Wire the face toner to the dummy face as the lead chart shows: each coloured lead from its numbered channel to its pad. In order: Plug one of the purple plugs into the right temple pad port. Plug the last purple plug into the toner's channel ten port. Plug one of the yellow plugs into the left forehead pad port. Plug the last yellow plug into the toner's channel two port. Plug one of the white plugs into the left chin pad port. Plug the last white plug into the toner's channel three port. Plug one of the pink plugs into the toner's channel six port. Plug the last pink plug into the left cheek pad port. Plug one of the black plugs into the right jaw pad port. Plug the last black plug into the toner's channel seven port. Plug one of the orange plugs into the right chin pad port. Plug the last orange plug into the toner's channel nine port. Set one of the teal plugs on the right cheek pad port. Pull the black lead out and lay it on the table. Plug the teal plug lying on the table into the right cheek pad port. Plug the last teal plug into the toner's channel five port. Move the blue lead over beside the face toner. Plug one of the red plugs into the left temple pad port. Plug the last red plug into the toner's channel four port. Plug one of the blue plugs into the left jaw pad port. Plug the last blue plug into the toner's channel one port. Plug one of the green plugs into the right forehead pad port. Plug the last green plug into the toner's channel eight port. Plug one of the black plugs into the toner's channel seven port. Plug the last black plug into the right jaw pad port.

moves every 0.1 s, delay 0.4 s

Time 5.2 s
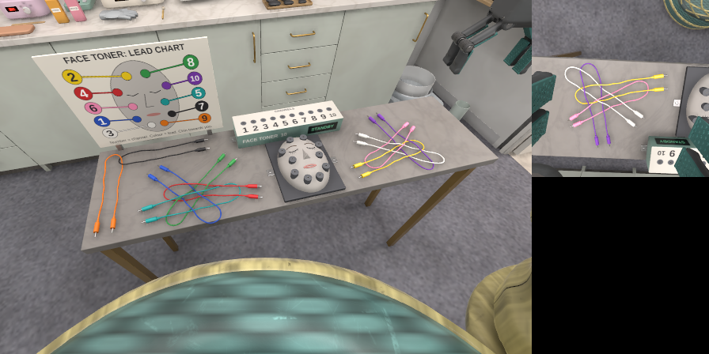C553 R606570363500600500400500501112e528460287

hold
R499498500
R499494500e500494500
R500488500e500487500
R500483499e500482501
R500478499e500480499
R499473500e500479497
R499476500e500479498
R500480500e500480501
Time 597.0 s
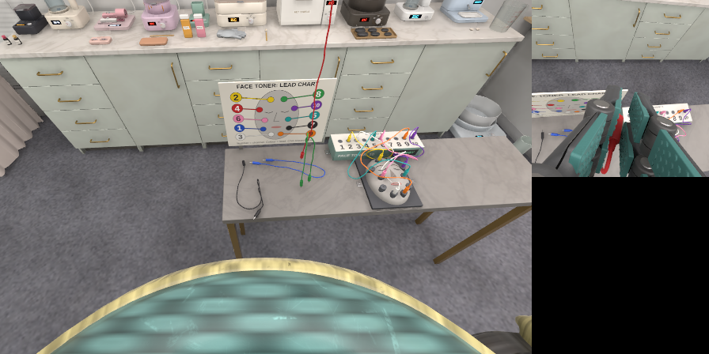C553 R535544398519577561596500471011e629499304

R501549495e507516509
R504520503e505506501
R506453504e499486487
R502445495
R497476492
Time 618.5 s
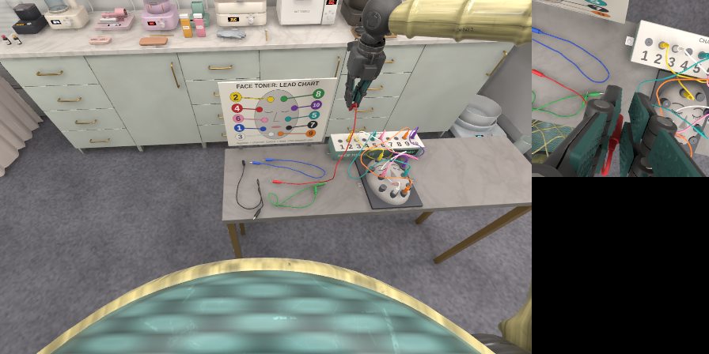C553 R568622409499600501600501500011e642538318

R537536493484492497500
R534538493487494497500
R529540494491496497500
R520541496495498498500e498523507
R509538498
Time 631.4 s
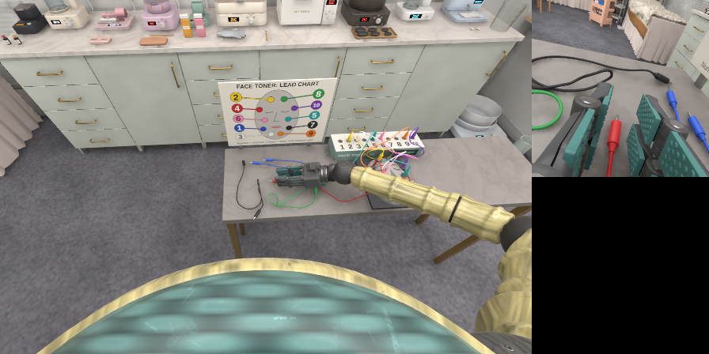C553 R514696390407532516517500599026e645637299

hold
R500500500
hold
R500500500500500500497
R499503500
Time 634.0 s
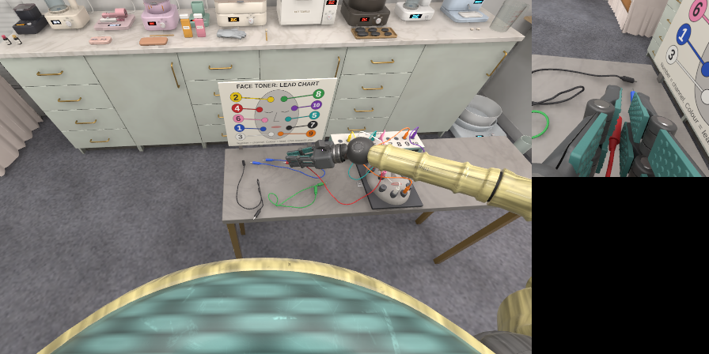C553 R525671395418549529533500595011e658607302

R517481511494511488500
R519480513493512487500
R520480514492513488500
R521482515491512488500
R522483515490512488500
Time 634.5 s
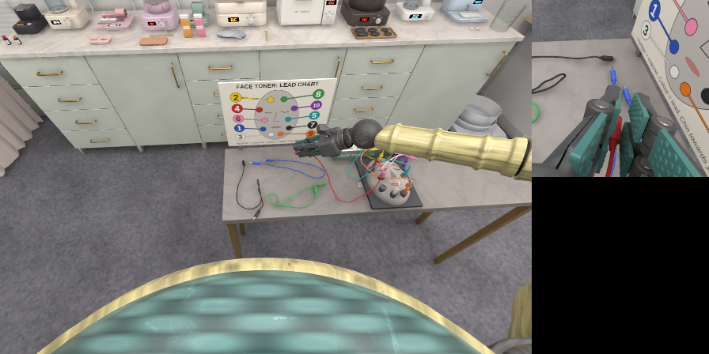C553 R533663399434566536548500588011e659587306

R522484515490512488500e492483511
R522485515490512489500
R523486516489512489500
R523486516488512490500
R524488516488513490500
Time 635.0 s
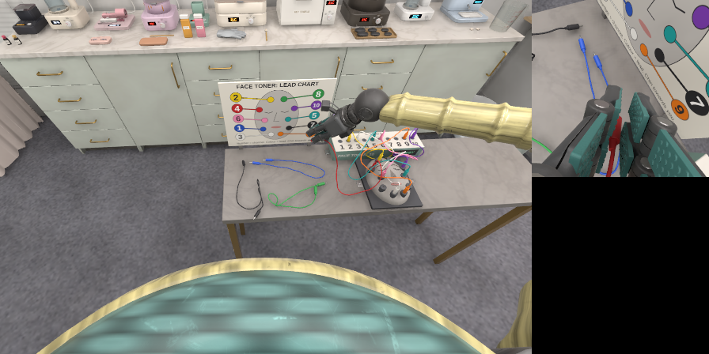C553 R544653406456582538566500576011e657577309

R525490516488513491500
R526490516487512492500
R526492517486512492500e483493517
R527493517486512492500
R527496517486512493500
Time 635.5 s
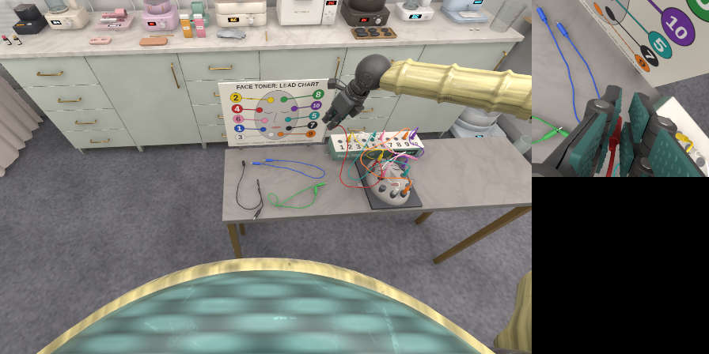C553 R559646416483595526583500556011e650567317

R528497517487512494500
R529500516486512495500
R529502517486512496500
R531507518486511496500
R533513518486511497500
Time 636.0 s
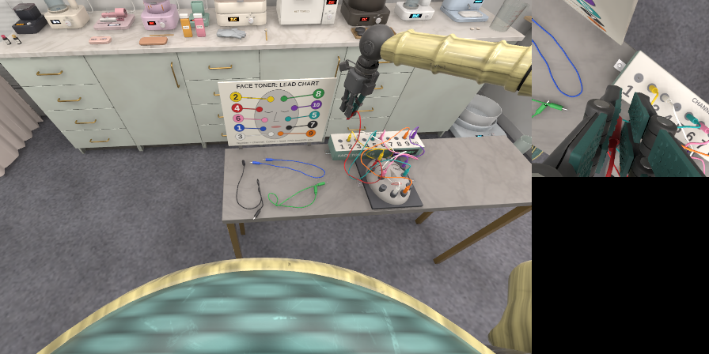C553 R573641424498600506593500537011e643563324

R535522518487511498500
R533529517489509498500
R523535512493505499500
R513536507497502499500
R505530502499501500500
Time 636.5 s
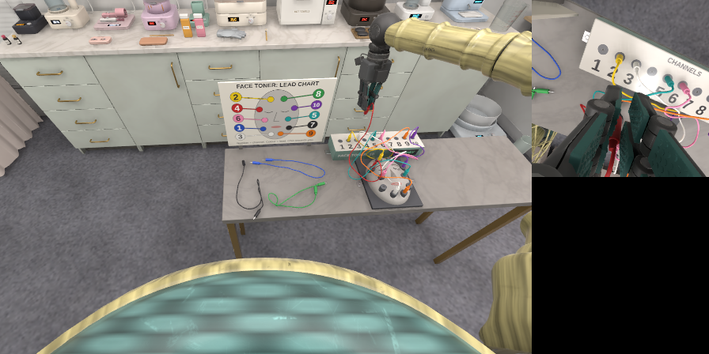C553 R594645434503597477599500513011e628567337

R499521500
R498511499
hold
R499500499
hold
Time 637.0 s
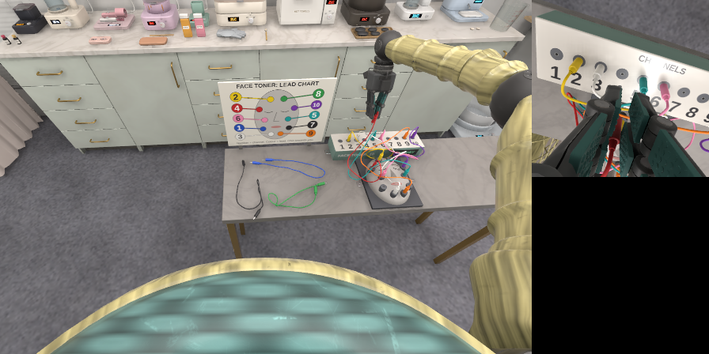C553 R603661439501595467600500505011e620577343

hold
R499504500
R499511500
R499523499
R499531499
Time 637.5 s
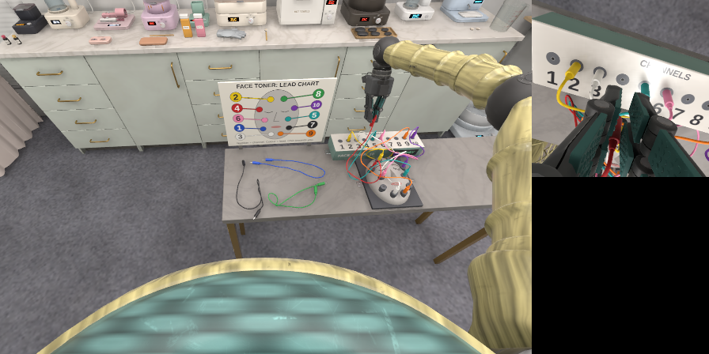C553 R603663439501595468600500505011e621578343

R499528500
R499518500
R499512499
R499508499
R499508500
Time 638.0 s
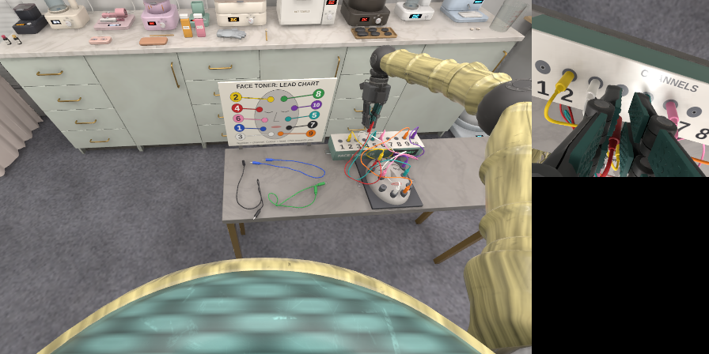C553 R603672439501594467600501505011e619583344

R500508500
hold
R499503499
hold
hold
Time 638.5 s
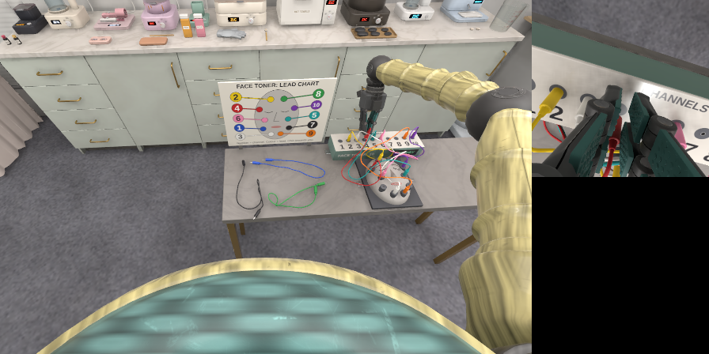C553 R603680439501595468600500505011e617587345

hold
hold
R500503500
R500507500
R500510500
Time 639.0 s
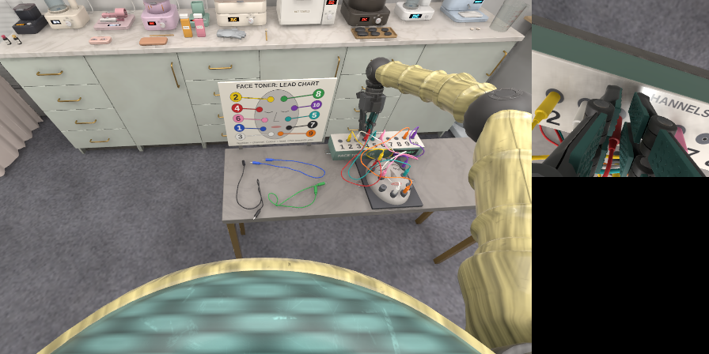C553 R603681439501595468600500505011e616587345

R500511500
R500511500
R500506500
R500503499
R500500499
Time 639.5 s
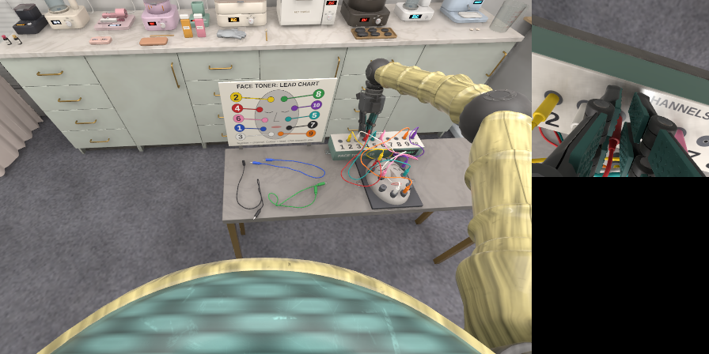C553 R603683440501594467600500505011e615589346

R500499499
hold
hold
R500502499
R500504499
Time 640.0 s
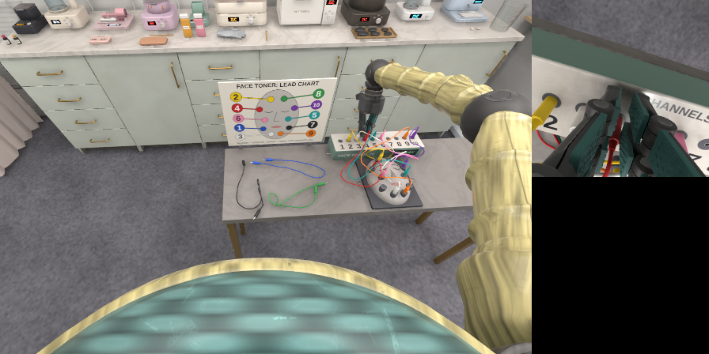C553 R603683439501595467600501505011e616588345

hold
R500505499500500499510
R500505499500500500509
hold
hold
R500500500
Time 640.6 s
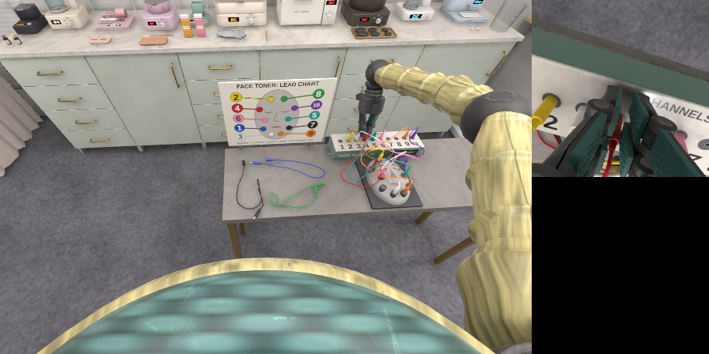C553 R603683439501595468600501505011e616589346

R499487503
R498470506501499500524
R495455504504498500500
R491450499507497500500e526470485
R486453492512496501500
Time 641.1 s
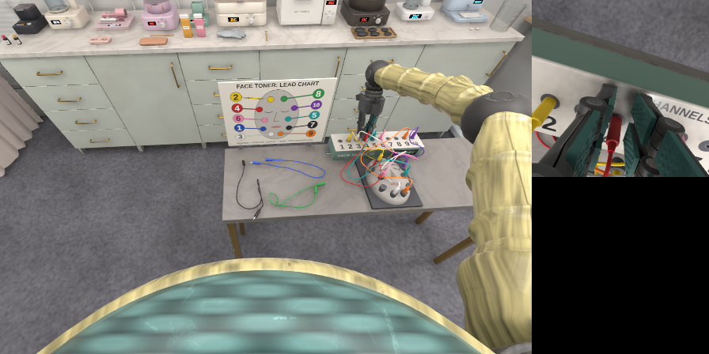C553 R603683439501595468600501505019e616589345

R483462486515494502500
R481469483516493503500
R479475483517492504500
R477480483516492504500
R475483483516491505500
